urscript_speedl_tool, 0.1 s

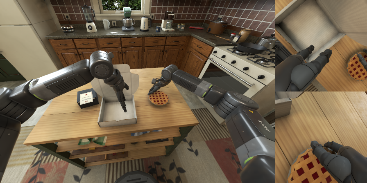R 156 509 483, 19 93 -30, -48 36 80, 34, tips 68 88 86, 32 132 108, 6 141 114, -21 132 110, -47 111 95. L 3 330 337, 87 47 17, 48 -87 -6, 49, tips 69 -88 87, 34 -146 93, 6 -157 98, -23 -148 93, -49 -121 85. Base. Camera 554, 1 69 73, 100 -1 0

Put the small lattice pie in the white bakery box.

speedl(in_tool([-0.005, -0.110, 0.016, 0.36, 0.00, 0.01]), a=5) # right
rq_move(165) # right
set_thumb([0.000, 0.000, 0.000]) # right
set_index([0.000, 0.000, 0.000]) # right
set_middle([0.000, 0.000, 0.000]) # right
set_ring([0.000, 0.000, 0.000]) # right
set_little([0.000, 0.000, 0.000]) # right
speedl(in_tool([0.036, 0.056, 0.171, 0.00, 0.00, 0.00]), a=5) # left
rq_move(126) # left
set_thumb([0.000, 0.000, 0.000]) # left
set_index([0.000, 0.000, 0.000]) # left
set_middle([0.000, 0.000, 0.000]) # left
set_ring([0.000, 0.000, 0.000]) # left
set_little([0.000, 0.000, 0.000]) # left
set_base([0.000, 0.000, 0.00])
